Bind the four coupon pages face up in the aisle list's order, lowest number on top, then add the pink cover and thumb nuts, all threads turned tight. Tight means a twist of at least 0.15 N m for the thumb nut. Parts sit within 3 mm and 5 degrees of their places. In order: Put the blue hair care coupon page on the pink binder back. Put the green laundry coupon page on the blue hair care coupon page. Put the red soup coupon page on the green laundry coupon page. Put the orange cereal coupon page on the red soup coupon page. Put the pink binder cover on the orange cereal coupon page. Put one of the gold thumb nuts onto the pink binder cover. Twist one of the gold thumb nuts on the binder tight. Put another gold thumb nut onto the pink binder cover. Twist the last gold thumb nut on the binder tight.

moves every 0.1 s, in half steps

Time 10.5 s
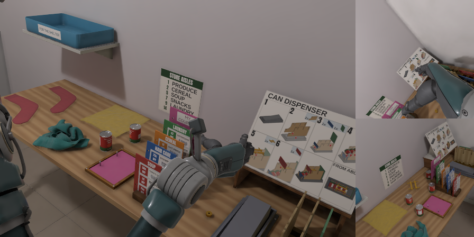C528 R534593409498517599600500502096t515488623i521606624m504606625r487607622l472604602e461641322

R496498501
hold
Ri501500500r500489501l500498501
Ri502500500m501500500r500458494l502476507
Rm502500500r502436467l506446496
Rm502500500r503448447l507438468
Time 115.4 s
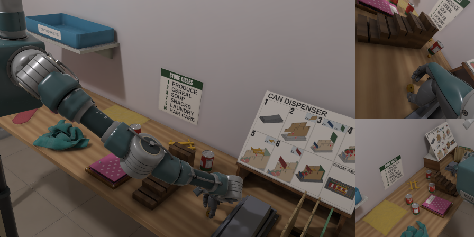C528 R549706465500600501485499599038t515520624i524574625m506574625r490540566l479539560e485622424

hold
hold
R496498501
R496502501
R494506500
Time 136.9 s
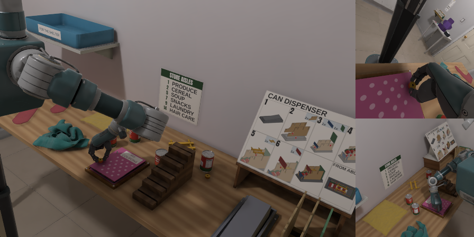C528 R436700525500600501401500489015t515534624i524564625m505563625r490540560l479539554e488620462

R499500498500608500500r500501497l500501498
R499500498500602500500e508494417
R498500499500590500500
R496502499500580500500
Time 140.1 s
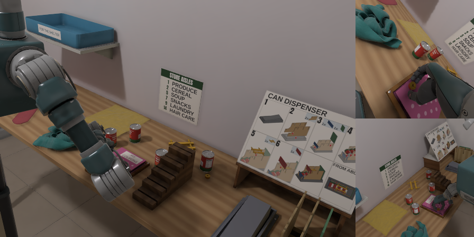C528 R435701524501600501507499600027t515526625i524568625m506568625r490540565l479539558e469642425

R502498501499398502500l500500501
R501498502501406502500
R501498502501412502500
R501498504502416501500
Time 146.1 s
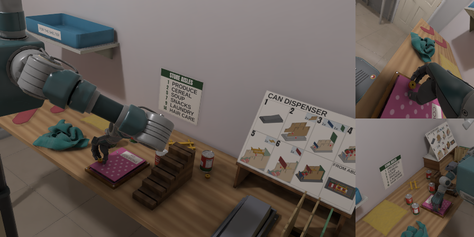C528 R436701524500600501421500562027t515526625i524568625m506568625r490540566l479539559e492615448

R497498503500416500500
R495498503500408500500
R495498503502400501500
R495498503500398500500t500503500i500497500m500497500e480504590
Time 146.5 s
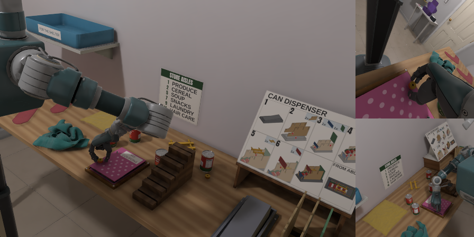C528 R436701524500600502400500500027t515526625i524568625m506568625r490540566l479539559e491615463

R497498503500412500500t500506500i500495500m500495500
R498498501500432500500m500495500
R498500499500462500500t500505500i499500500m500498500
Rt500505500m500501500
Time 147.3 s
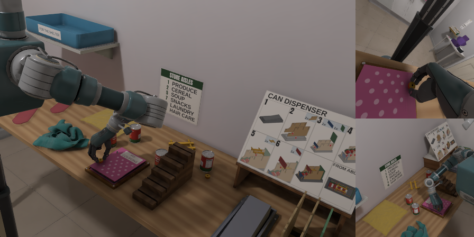C528 R435700525499600501412500453015t515533624i523564625m506562625r490540564l478539558e487615475

R500502500500552500500t502515495i499491498m500491497r500500497l501501497
R501504498501580498500t501509498i499495499m500495498r500500497l501501498
R501504498501600498500t500503499i499497499m500496498l500501498e522498413
R501504498500604500500r500501498
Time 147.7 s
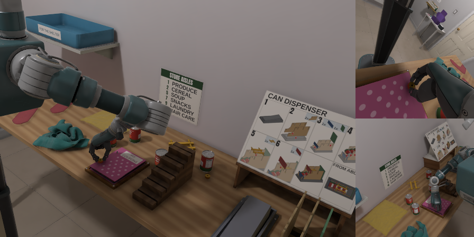C528 R436700525500600501400500503014t515534624i524564626m506562625r490540561l479540555e491614463

R501504498500598500500
R501504498500586500500t501505499m500496499r500501501l500500501
R499502498500576500500
R497502497500568500500
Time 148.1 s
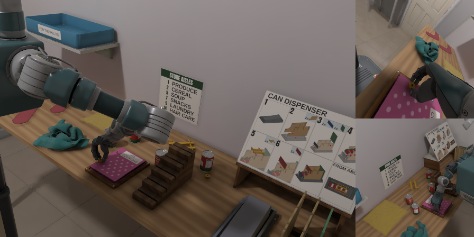C528 R436700524500600501421500562015t515533624i524564625m506563625r490541561l478540555e493613450

R497502497500566500500
R495504496500572500500
R495504496500582500500
R494504498500594500500
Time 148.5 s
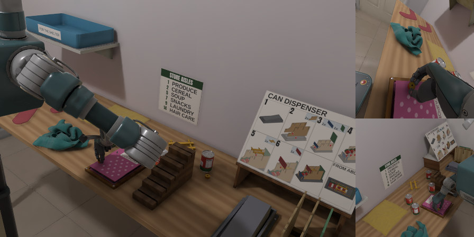C528 R436700524499600500463499593015t514532624i524563625m506562625r490541561l478540555e485626434

R496504499501606498500
R496502499501612498500
R496502499501614498500e398592493
R496502499500614500500
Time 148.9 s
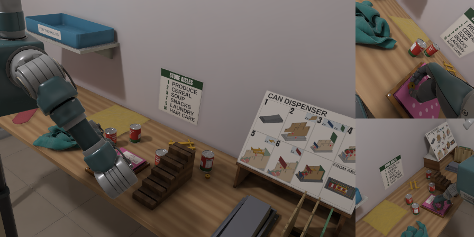C528 R436700524499600501539499592015t514532624i524563625m507562625r490541561l478540555e465646427

R494502500500614500500
R494502500499614498500e380574552
R493502502499612498500i500498500m500497499
R493502502498596499500t501502500i500499500m500499500
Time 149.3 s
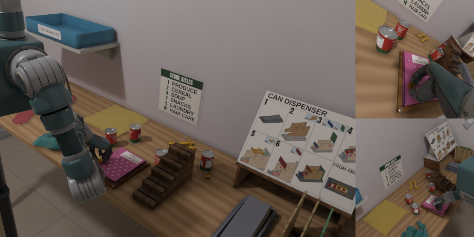C528 R435700524500600502594500534015t514532624i524563625m507562625r490541561l478540555e441661436

R494502500498576499500t500499500i500501500m500501500e424526551
R496502499498544499500t500498500m500501500
Rt500498500i500502500m500501500
R498500499501498498500t500497500i500502500m500502500
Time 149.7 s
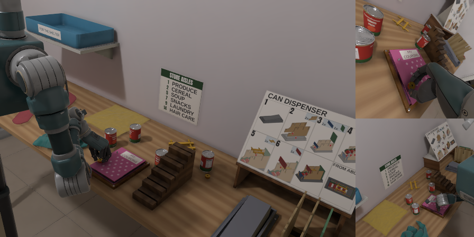C528 R435700524499600501600501499018t514531624i524565625m507564626r490541561l478540555e431665443

R498500499501492498500t500495500i500504500m500504500
R498500499500474500500i499504500m500504500
R498500501500454500500t501497500i500502500r500500501l500500501
R500500500500428500500i500499500r500500502l500500502e577472452
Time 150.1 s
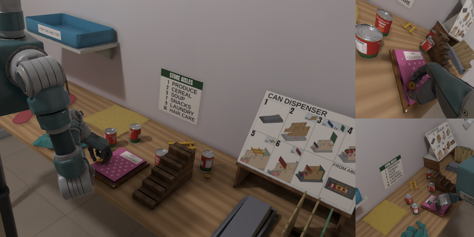C528 R435701524500600501598500518027t514526624i524569625m507568626r490541561l478540556e436663440

R501500498500406500500i500499500r500499503
R502500499502394501500r500499503l500500502e616438441
R500500500502392501500r500500502
R500500500502392501500r500500502
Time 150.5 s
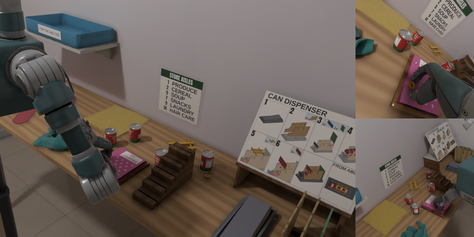C528 R436701523500600501561499579027t515526624i524568625m507568626r490541565l478540558e458652429

R498498501502392501500e606410481
R498498501501392502500l501499501
R499498502499392502500
R501498502501400502500
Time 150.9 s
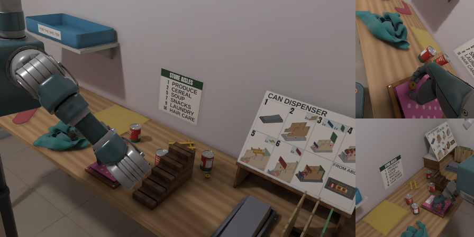C528 R435701524501600500486500599027t515526624i524568625m507568626r490540566l479539559e478634430

R501498502501412502500e576406566
R501498502501420502500
R501498502502426501500
R501498502500432500500
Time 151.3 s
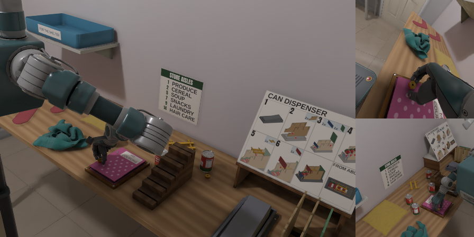C528 R436701524500600501432499573027t515526624i524568625m507568626r490540566l479539559e492615446

R499498502500434500500
R499498504500428500500e498498548
R495498503500420500500e485530535
R494498500500410500500
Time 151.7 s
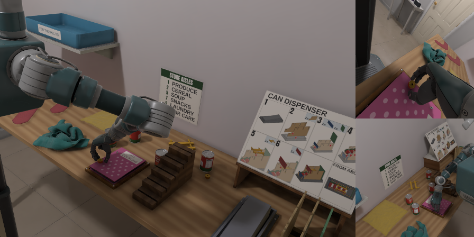C528 R436701525500600501404500529028t515526624i524569626m507568626r490540566l479539559e492612458

R496498501500402500500
R494500505500402500500t500504500i500495500m500495500e479504585
R496498505500418500500t500505500m500494500
R498498501500442500500i500495500m500494500
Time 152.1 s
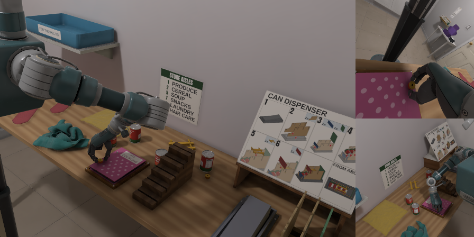C528 R435700525499600501407500463022t515529624i524566626m507565626r490540566l479539559e488614473

R499500498500470500500t500504500i500499500m500494500
Rt500504500m500500499
Rt500501500i500497499m500498499
Rt501508497i499493498m500494497r500500498l500500499
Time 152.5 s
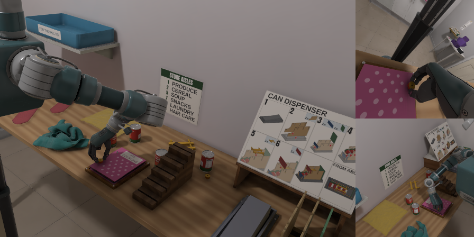C528 R435700525499600501413500451018t514532625i524565626m507563626r490540566l479539559e487614476

R500502500501510498500t503516495i498488497m499489496r500500497l500500497
R500502500499534498500t504525490i498484495m499485494e510498474
R501502498499562498500t504525490r500500497
R501504498500588500500t503519493i498487496m500488495r500500497l501501498e522500419
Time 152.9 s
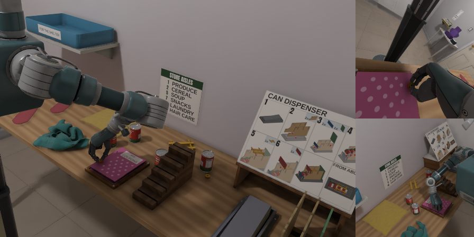C528 R435700525500600501404500472007t515538622i524561625m506560625r490540563l479539556e489614471

R503506497500604500500t502514494i498490496m500490495l501501498
R501506496500604500500t503515494m499489495r500500497l500501498e518490418
R501506496498596499500t503516493i498490496l500500498
R501506496498582499500t503517493i498489496m499488494r500501497l500500498
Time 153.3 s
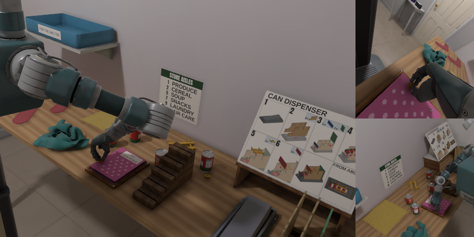C528 R436700525500600501409500542007t514539622i524561625m506560625r490540560l479540554e493612455

R499506496500572500500t503518492m500487494l500501498
R497506495500568500500t504519492i498488496
R497506495500568500500t504520491r499501499l500501499
R495506494499574502500t504521490i497487495m499486493r499501499
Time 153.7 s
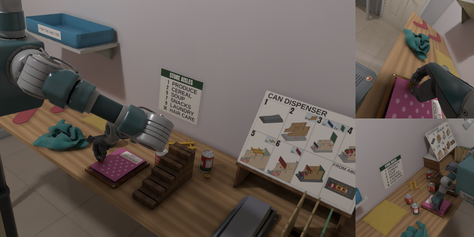C528 R436700524500600501441499580007t514538622i524560624m506560625r490541558l478541552e491617443

R495506496500584500500
R493506496498598499500
R495506496500610500500i498488496r500501499l500500499
R495506496500614500500
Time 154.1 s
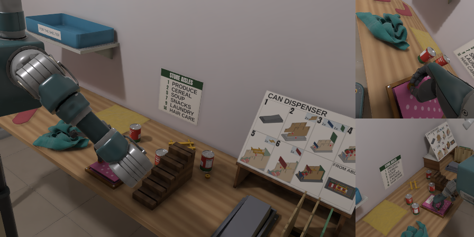C528 R436700524500600501505499600006t514538622i523559624m505559625r490542557l478541552e475637428

R494504498500614500500e396592498
R494504500500614500500
R494504500500614500500e386580541
R494504500500616500500
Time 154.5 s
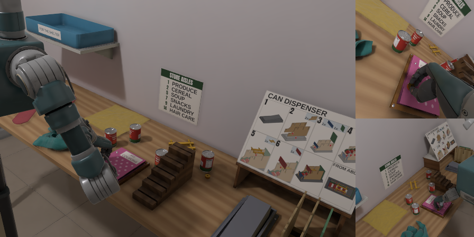C528 R436700524500600502576499564006t514537623i523558624m505558625r490543556l478541551e452656431

R493504502498610501500t504522491i498490497m500488494e385556564
R493504502498592501500t503514495i499496498m500494496r500499502l500499501
R493504502500566500500t502499500i500505501m501503499r500500504l501499503
R495504503500534500500t501489501i500510501m501509500r500498505l501498507
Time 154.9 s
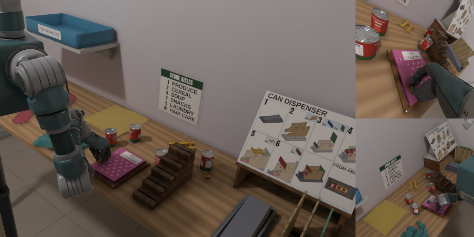C528 R435700523500600501600500504006t514538622i523558624m506560625r490542558l478541552e432664442

R497504503500510500500t502486502i500510502m501509501r500499504e478506504
R499504502500496500500t501484503i501511502m500508501e486504492
R496504501500486500500t502485503i501504501m500503501r500500502l500500502e494500484
R496504501502468499500t501487502r500500502l500500502
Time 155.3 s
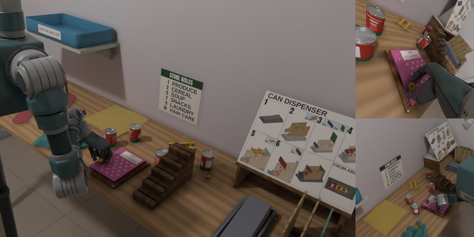C528 R435701524500600500600500504030t515524625i524570626m506569626r490541562l479539558e429665442

R498500499502446499500t500499500i500498500m500499500r500500502
R501498498502422501500t499504499r500500502
R501498498502402501500e608454440
R500500500502394501500
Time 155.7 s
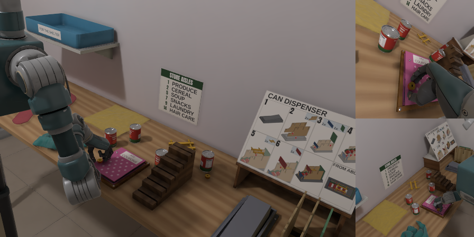C528 R435701524500600501584499555029t515524624i524568626m506568626r490541565l478539559e445659431

R500500500502392501500t500502500r500499501e619426456
R499498502502392501500
R500498500502392501500
R499498502501392502500e605406512
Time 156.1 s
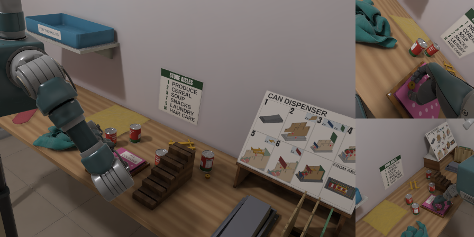C528 R435701523501600501519499598027t515526624i524568626m506568626r490540566l478539559e468643425

R499498502501394502500
R501498502501404502500
R499498502501412502500
R499498502502418501500
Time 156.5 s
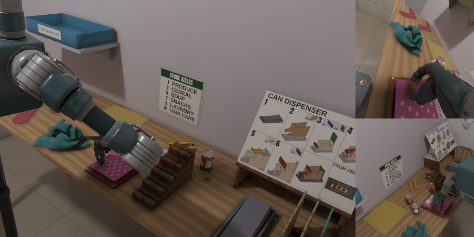C528 R435701524500600501450499587027t515526624i524568626m506568626r490540566l478539559e486625436

R501498502500422500500
R501498504500426500500
R501498504500422500500i500500499
R497498503500412500500i500499499
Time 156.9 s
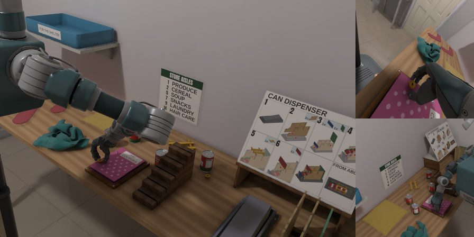C528 R436701524501600501411500546028t515526624i524569626m506568626r490540566l478539559e492613453

R495498503499404502500
R495498503499398502500
R495498503500400500500t500504500m500495500e478502587
R495498503500418500500i499500500m500494500
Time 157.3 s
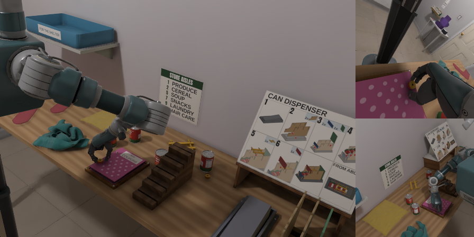C528 R436701525500600501403500477026t515526624i524568625m506567626r490540566l478539559e489615469

R498498501500442500500t500504500m500494500
R498500499501472498500t500504500m500499499
R501500498501492498500t500504500
Ri501501500
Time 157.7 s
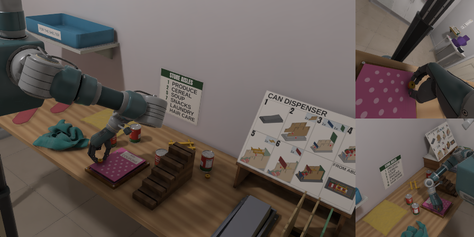C528 R435701525500600501412500452020t515532624i523568625m506564625r490540566l478539559e487615476

Rt500504500
R498500499500506500500t500504500
R496500499500518500500t500502500
R497502497500530500500t501507497i499496499m500495498r500500499l501500499
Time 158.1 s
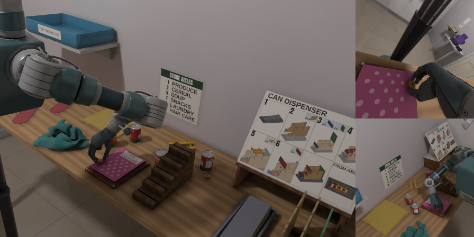C528 R436701525500600501410500457019t515534625i524569625m506565625r490540566l478539559e487615474

R499502498500538500500t502518493i499490498m500490496r500500497l501500497e511498470
R496500499498544499500t504528487i498486496m499485494
R496500499498554499500r500500497
R497502497500568500500t504520492i498491497m499488495r500500497l501500498
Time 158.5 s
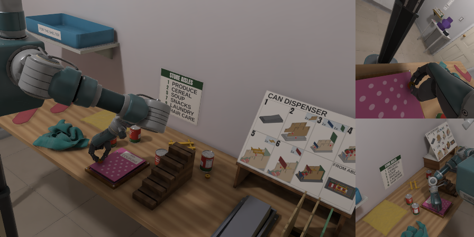C528 R436700525500600501401500488008t514540622i523563624m506563625r490540563l479539557e490615466

R499504498500588500500t503516493m500490496l501500498e516496425
R499506498500600500500t503517493r500500497l500500498
R499506498500592500500t504518492i499493498m500489495r500500497l500500498
R496504499500580500500t504519491i499492498l500501498e497514434
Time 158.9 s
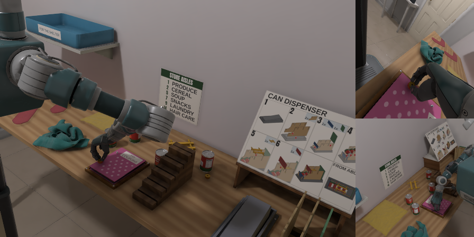C528 R436700524500600501413499550007t514541622i523563624m506563625r490540560l479539554e493613452

R496504499500570500500t504520491m500488495r500501498l500501498e481540430
R496506499500570500500
R494506500500576500500
R494506500500586500500t505521490i499492498r500501499l500501499
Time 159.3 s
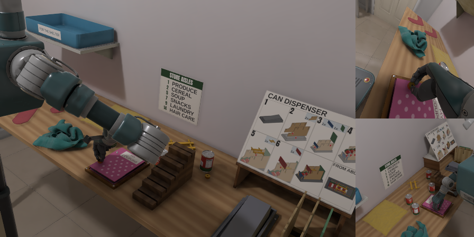C528 R436700524500600501450499587007t512540622i523561623m507563625r490541558l479540552e487623437

R496506501500598500500
R496506499498610499500
R496506499498616499500r499501499l500501499
R498504501501618498500e388594496
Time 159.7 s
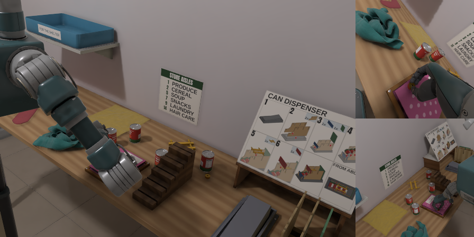C528 R435700524499600501523499597006t509540622i524559623m507563625r490542557l478541551e468643426

R498504501499618498500
R499504502498618499500
R500504500498620499500e375568557
R498502499498614499500t511520491i498496498r500501500
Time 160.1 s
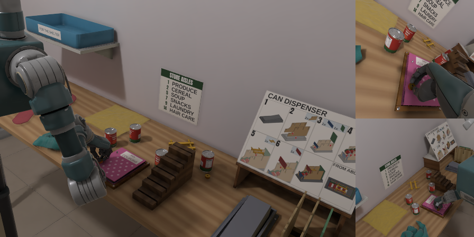C528 R435700524499600502588500547003t505541621i524558623m507562624r490542556l478542551e443660433

R496502499498592499500t511509497i499501500m499494497r500500502l500499501
R494502500498566499500t510493502i500506502m499503500r500499503l501498505
R493502502498536499500t508483504i500510503m500508502r500499506
Rt508480504i500511503m500510502r500499505e494504515
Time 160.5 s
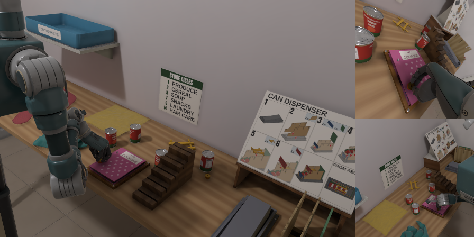C528 R435700523500600502600500499009t511537622i523561623m506562624r490541560l478540555e427665442

Rt506484503i501510503m500506502
R500502500499498502500t504493501i501504501m500502500r500500502l500500502
Rt502499500i501500500r500500502
R498498501500498500500t499502500r500500502
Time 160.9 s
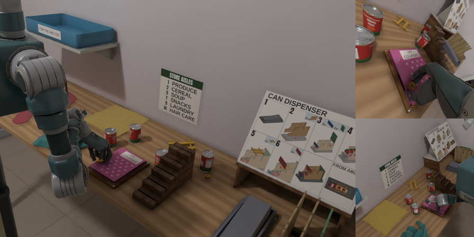C528 R435701524499600501600501499031t516523625i524570626m506568625r490541564l478540557e428665443

R498498501501494498500t499502500i500498500r500500502l500500502
R498500501501486498500
R498500499500466500500r500499501
R498500499500444500500r500499501l501499501
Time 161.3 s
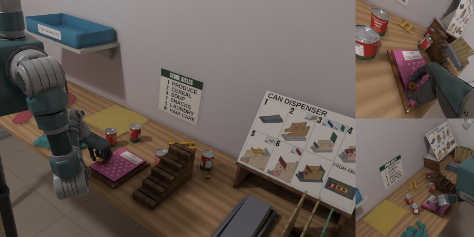C528 R435701524500600501599500512028t515525625i524568626m506568625r490541565l478540559e432664440

R501500498500418500500e587466447
R501500498500400500500
R501500498500394500500e617436443
R498500499502392501500
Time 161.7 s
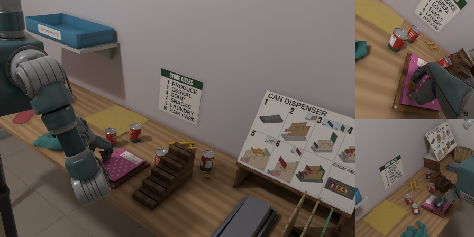C528 R435701523500600500570499571028t515525625i524568626m506568625r490540566l479539560e452655429

R498500501502392501500
R498500499502392501500e609410491
R500500500501392502500
R502500501499394502500
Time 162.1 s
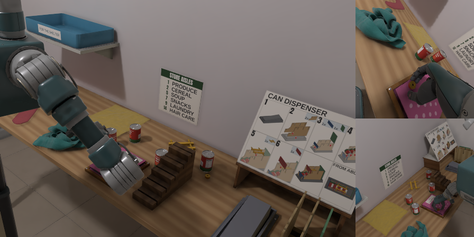C528 R435701523501600501498499600028t515525625i524568626m506568625r490540566l479539560e474637427

R501498502501404502500
R501498502501412502500
R499498502499420502500
R501498504500426500500
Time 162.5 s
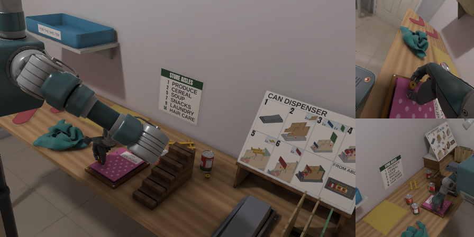C528 R436701524500600501437499578028t515525625i524568626m506568625r490540566l479539560e489620441

R501498504500428500500
R499498502500424500500
R498498501500416500500i499500499
R495498503500408500500
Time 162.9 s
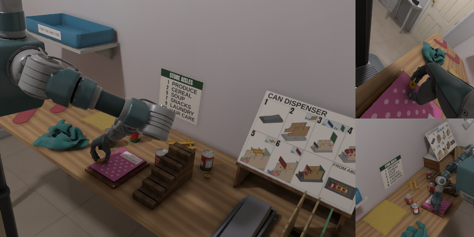C528 R436701524501600501405500532028t515525625i524569626m506568625r490540566l479539560e492613456

R495498503499400502500
R495498503499400502500t500504500m500496500e478504587
R495498503500416500500t500506500i500501500m500495500
R498500501501438498500
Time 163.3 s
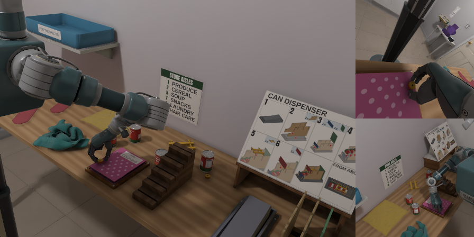C528 R435701525499600501406500465024t515528625i523568625m506565625r490540566l479539560e488614473

R498500499501468498500t500505500m500495500
Rt500505500i500501500m500501500
Rt500505500m500501500
R500502500500500500500t500502499m500498499
